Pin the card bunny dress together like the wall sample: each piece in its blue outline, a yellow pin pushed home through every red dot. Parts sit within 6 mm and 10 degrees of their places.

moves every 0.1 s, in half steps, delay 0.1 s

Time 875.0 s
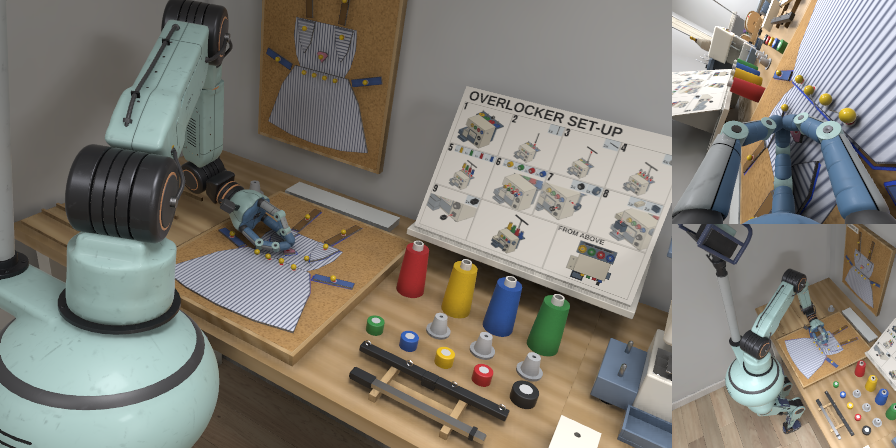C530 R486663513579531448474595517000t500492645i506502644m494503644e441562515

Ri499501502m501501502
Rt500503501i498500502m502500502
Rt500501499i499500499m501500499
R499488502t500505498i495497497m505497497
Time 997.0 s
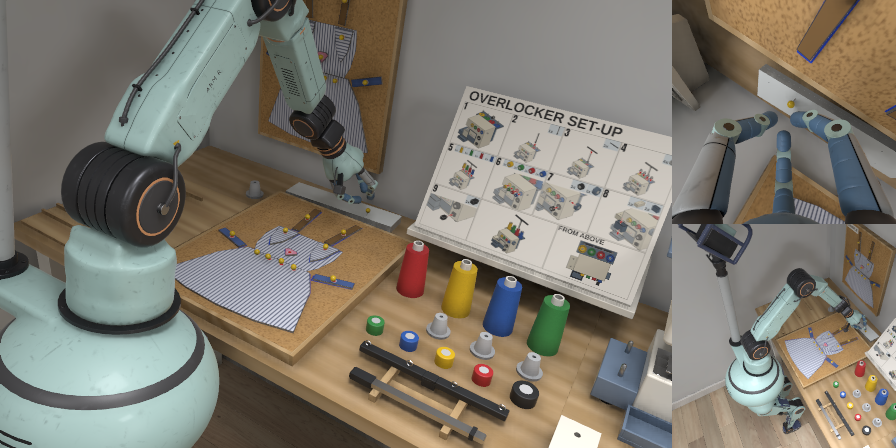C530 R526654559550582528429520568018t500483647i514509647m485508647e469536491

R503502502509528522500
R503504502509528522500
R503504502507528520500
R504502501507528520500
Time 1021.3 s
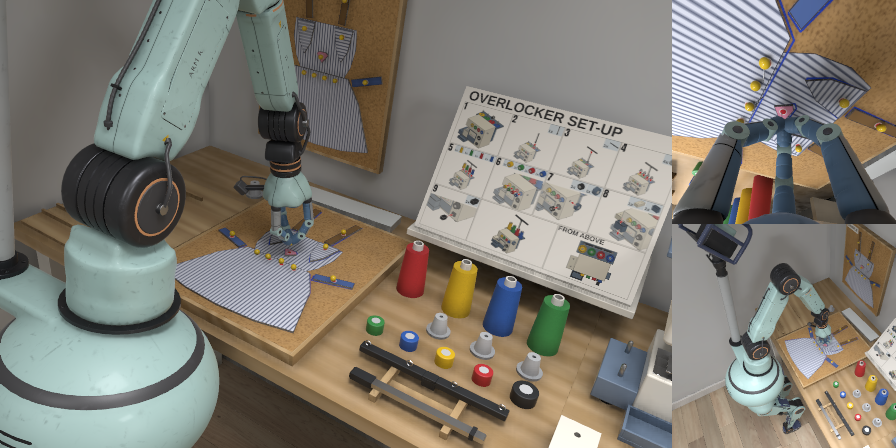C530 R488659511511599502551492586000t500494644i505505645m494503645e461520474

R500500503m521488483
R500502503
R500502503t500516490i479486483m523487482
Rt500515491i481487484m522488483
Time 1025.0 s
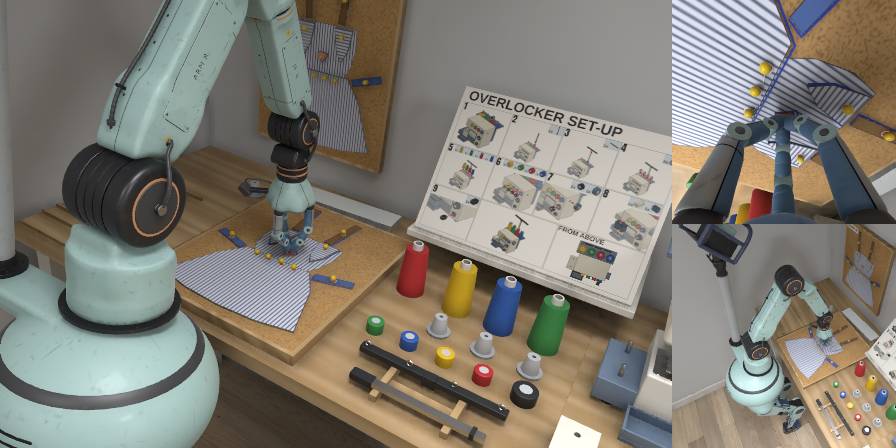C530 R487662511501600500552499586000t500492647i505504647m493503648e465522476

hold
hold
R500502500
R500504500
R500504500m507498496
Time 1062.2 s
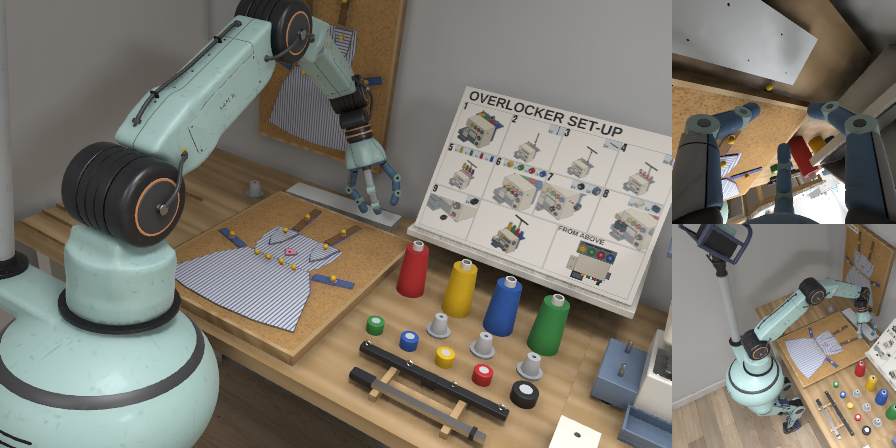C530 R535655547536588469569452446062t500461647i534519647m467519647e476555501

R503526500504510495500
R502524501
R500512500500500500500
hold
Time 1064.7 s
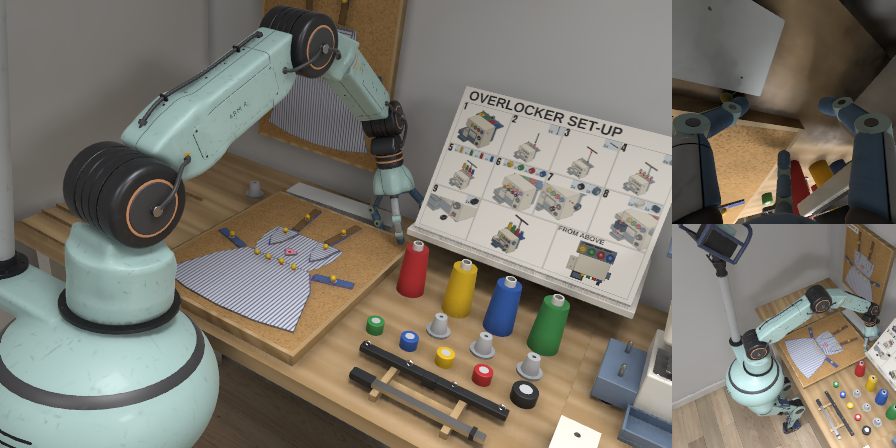C530 R548665540528594480576466445088t500448647i545526647m455526647e486558496

R496502502
R495502504
R495502506
R496500505
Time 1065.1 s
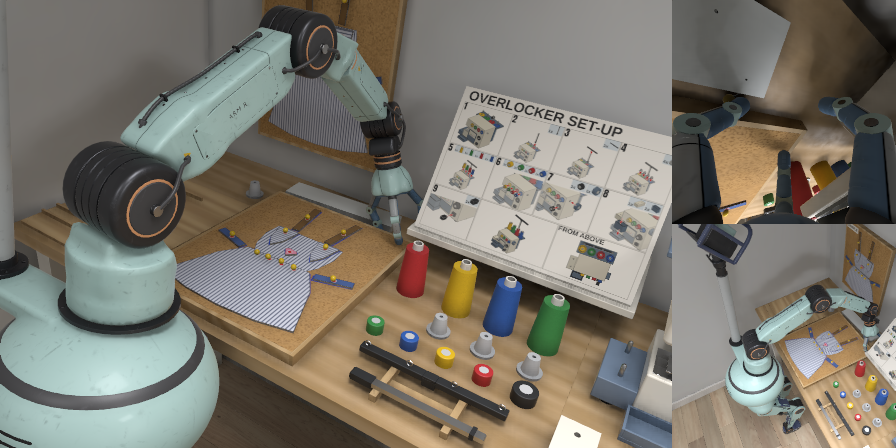C530 R547666541528594480576466445087t500449647i545526647m455526647e486558496

R496500505
R498500506
R498502506t500499499
R499502504
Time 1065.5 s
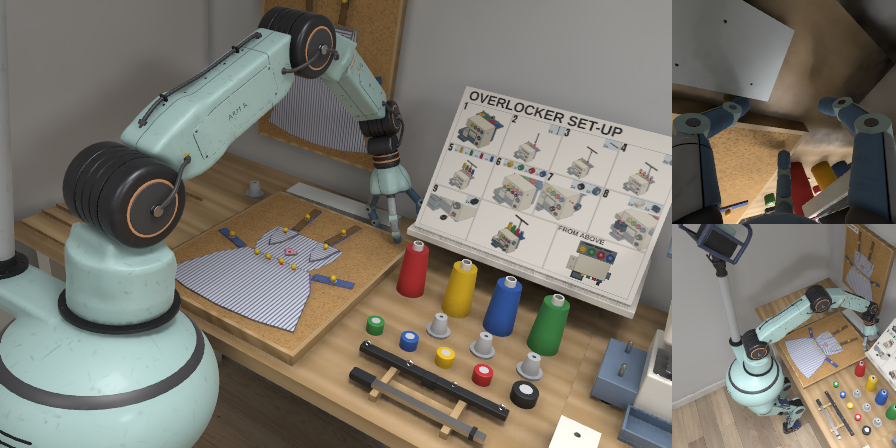C530 R547666542528594480576466445087t500449647i545526647m455526647e485558497

R500500500
Rt500499500
hold
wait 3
R500492500
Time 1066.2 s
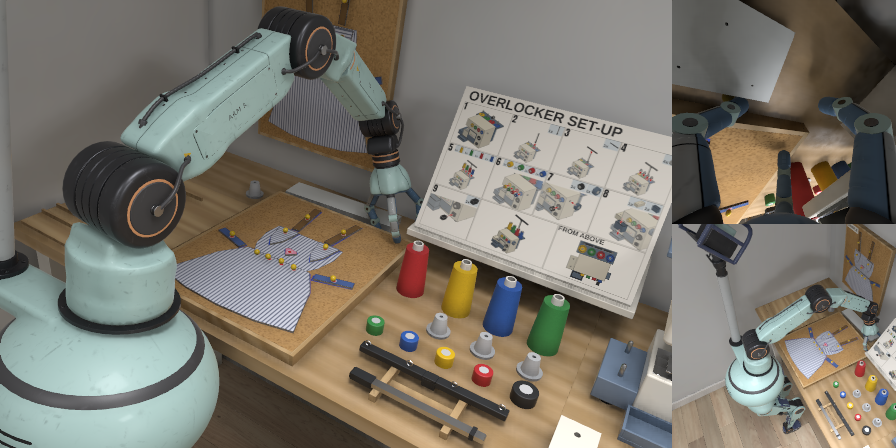C530 R547666542528594480576466445088t500447646i545526647m455526647e485558497

R498482499497502500500
R490482503
R483486509500500500500
R473492515
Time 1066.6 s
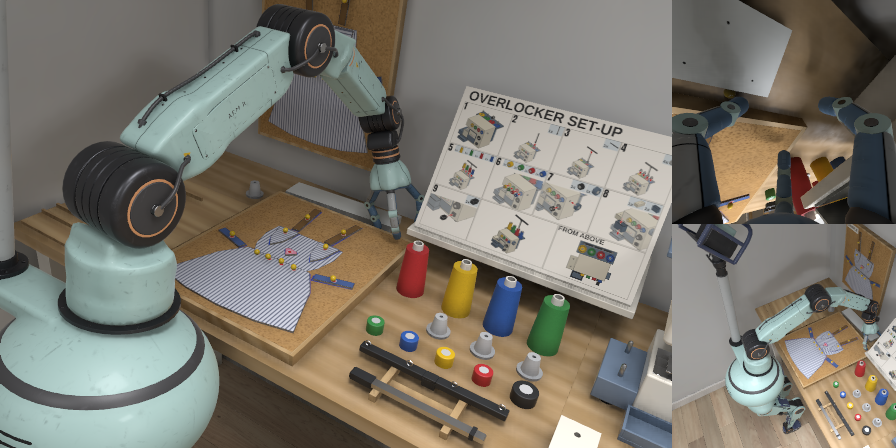C530 R545663543527594479576466444088t500447646i545526647m455526647e484556497

R471498515
R477506513
R487514507
R493518502
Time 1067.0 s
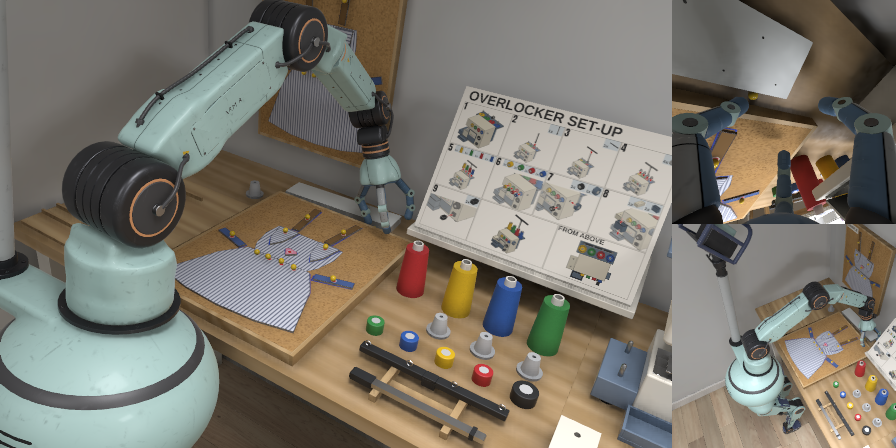C530 R540663545528594479576466444088t500447646i545526647m455526647e482556498

R498516499
R504510498
R507506498
R508502499
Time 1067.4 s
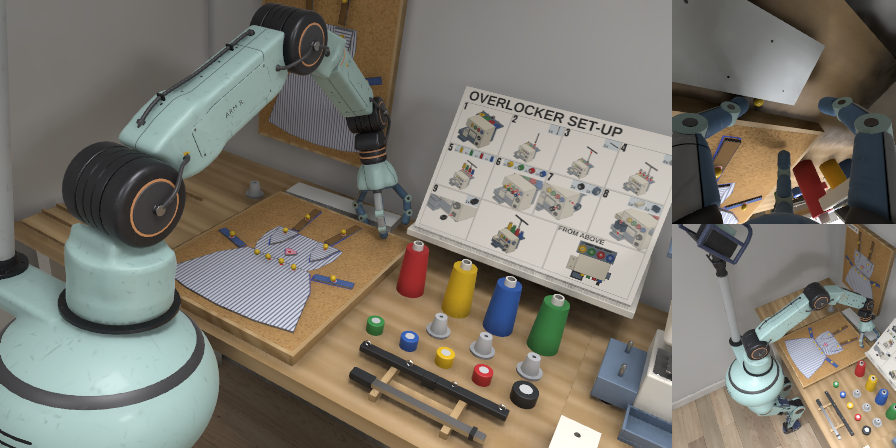C530 R540666545528594479576466444088t500447646i545526647m455526647e482558499

R510502497t500501501
R511502496
R509502495
hold
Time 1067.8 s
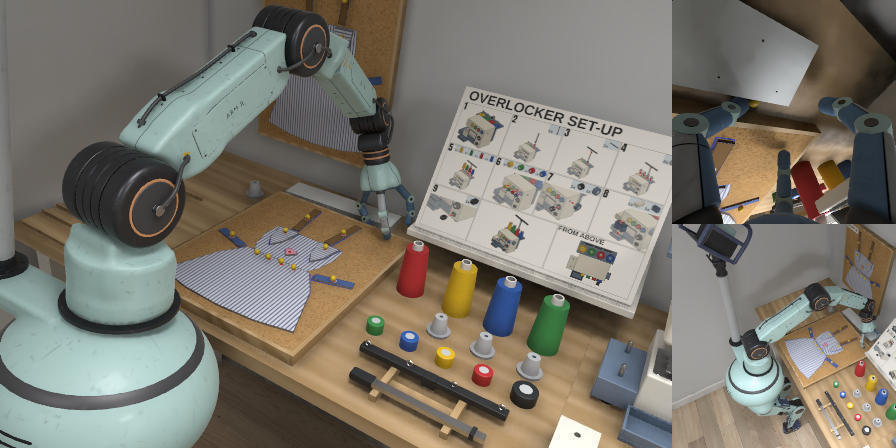C530 R542666545527594480576466444088t500448647i545526647m455526647e483558498

hold
hold
R504502498
R508500496
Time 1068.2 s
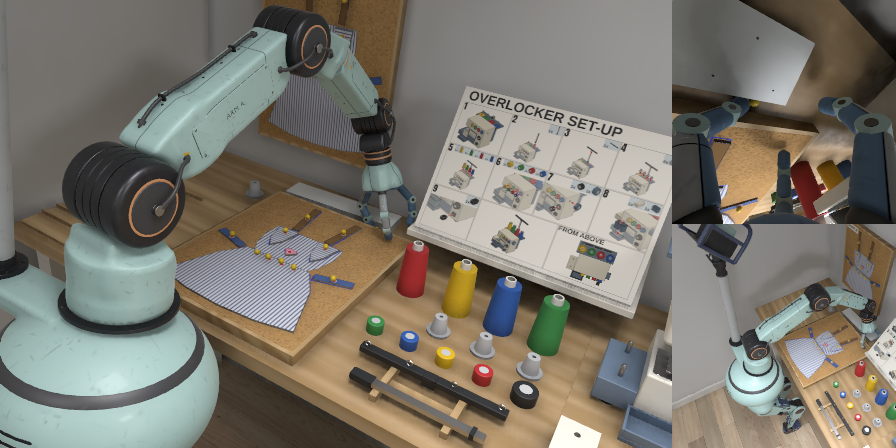C530 R542666544527594480576466444088t500448647i545526647m455526647e483558498

R510500493
R510500493
R510500493
R512500494
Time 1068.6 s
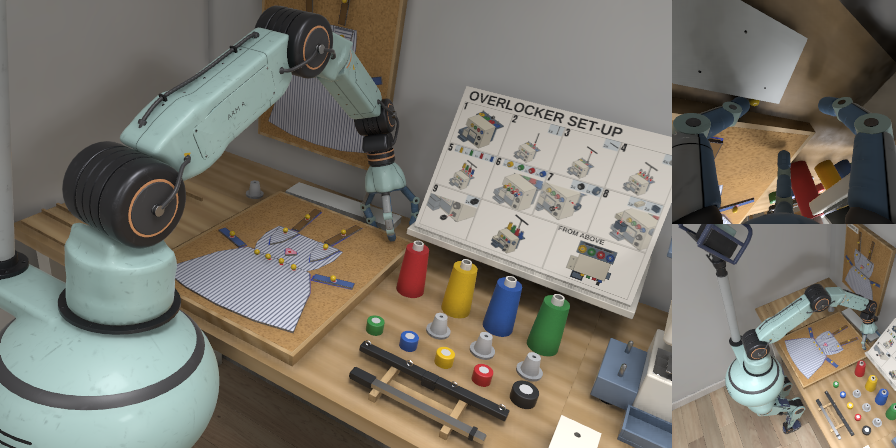C530 R544666543527594480576466444088t500448647i545526647m455526647e484558498

R512500494
R512500494
R512500494
R509500495
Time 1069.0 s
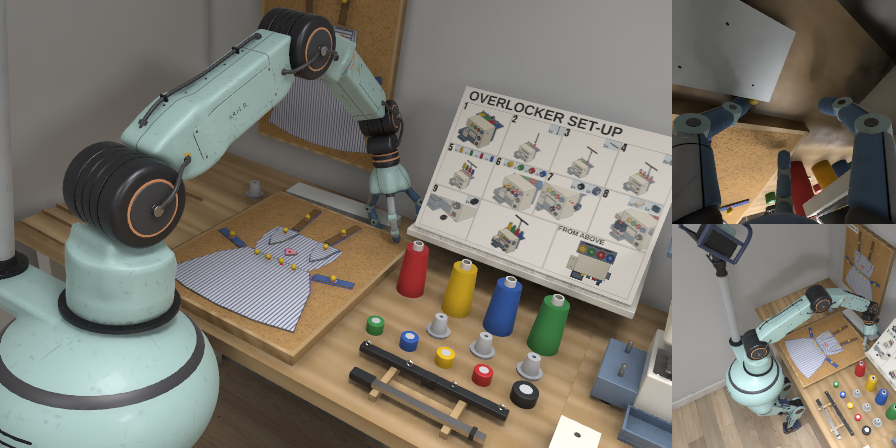C530 R547666542527594479576466444088t500448647i545526647m455526647e486559497

R505500496
hold
hold
R498500503497500498500t500505500i495497500m505497500
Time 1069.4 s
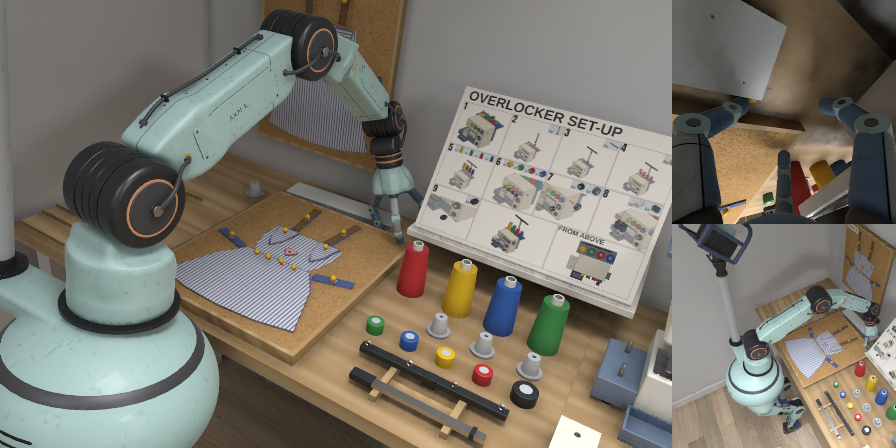C530 R548666541527594479576466444088t500448647i545526647m455526647e486559497

R495500506496500495500t500511500i490494500m510494500
R491500508496500495500t500512500i490494500m510494500
R492500507495500494500t500503499i497498499m504498499
R494500505495500494500t500507498i491495498m509495498
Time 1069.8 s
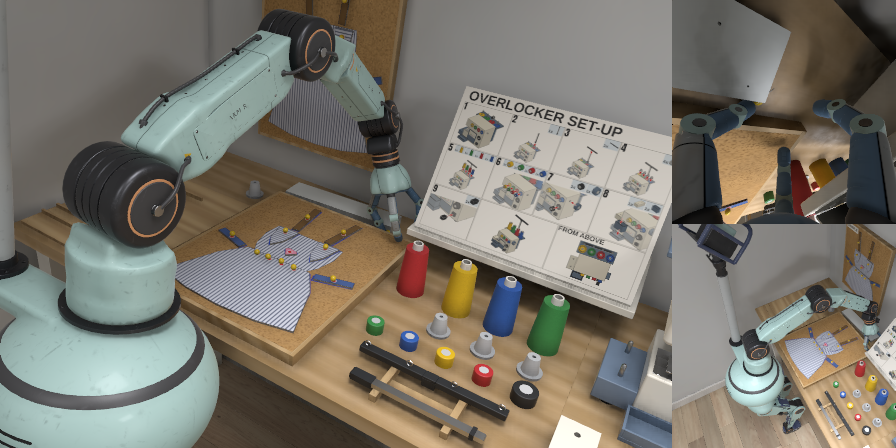C530 R547666542530592477575462445068t500459647i536521647m463521647e484560498

R492500507495500494500t500503499i497499499m502499499
R491498508495500494500t500507499i493496499m506497499
R492500507496500495500t500499501i501500501m499501501
R492500507496500495500i502501501
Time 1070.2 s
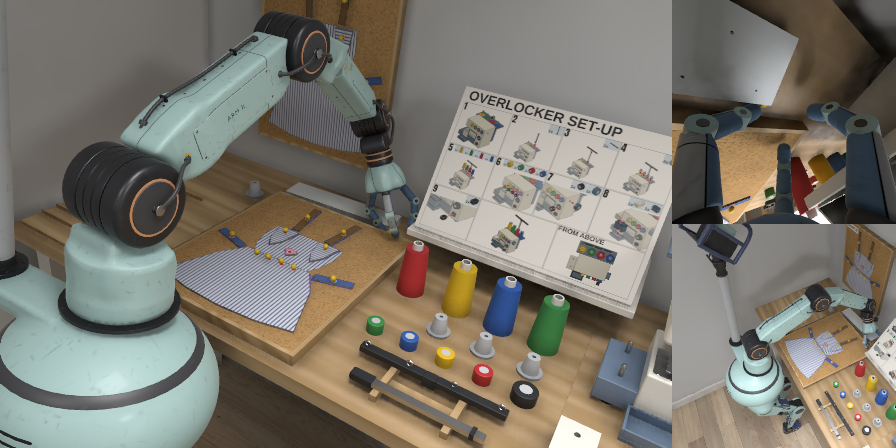C530 R545665544535590474573456447057t500463646i531518646m468519645e482561500

R494500505496500495500
R496500505498500496500t500499500
hold
hold
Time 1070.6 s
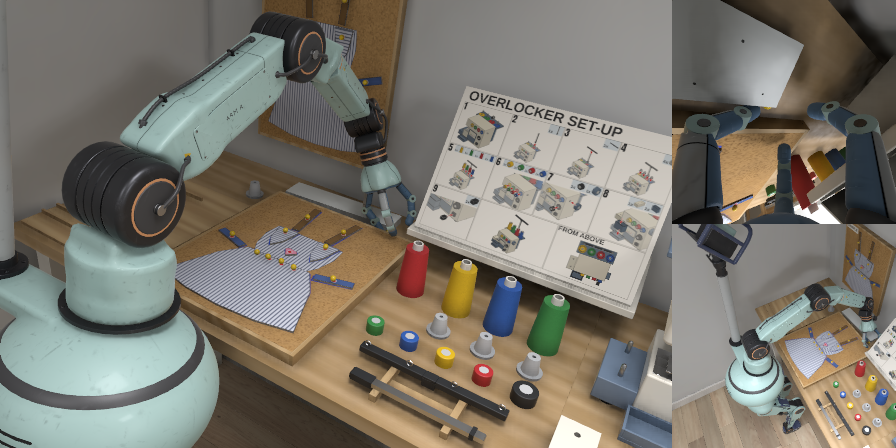C530 R544665545538588472571453448062t500461647i534519647m467520646e481562501

hold
R501500498
R505502496
R509502495
R511502496
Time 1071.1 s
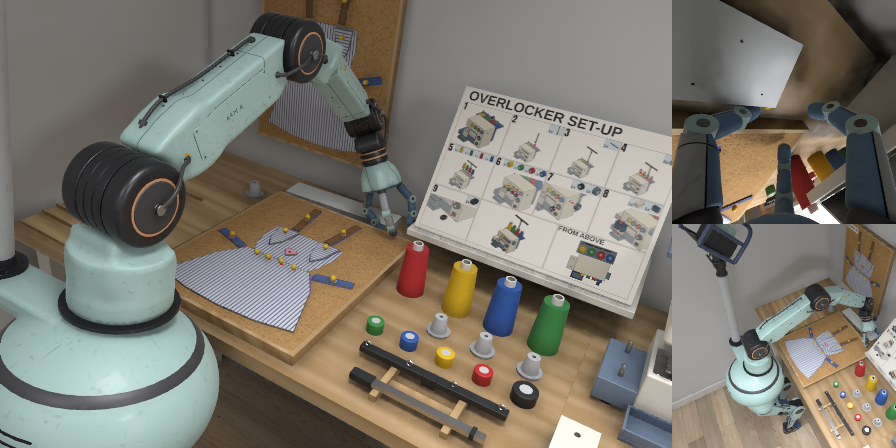C530 R545665544538588472571453448062t500461646i534519647m467520646e482562501

R510500497
R510500497
R510500497
R511500496
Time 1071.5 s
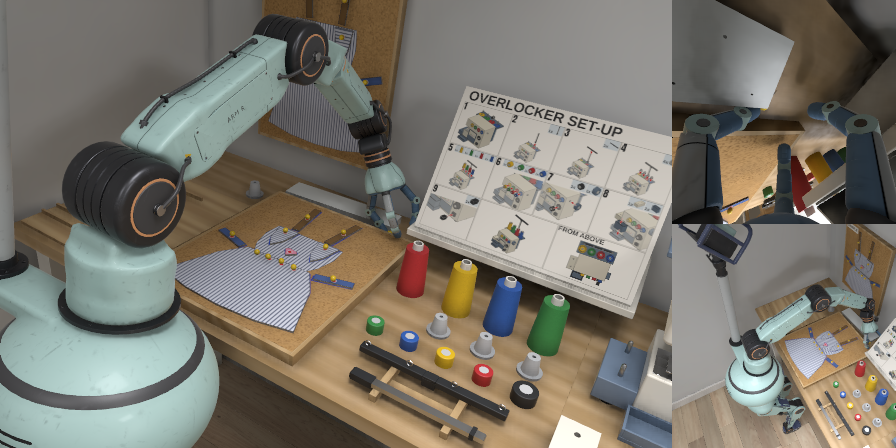C530 R547666543538588472571453448062t500461646i534519647m467520646e483562501

R511500496
R510500497
R510500497
R511500496
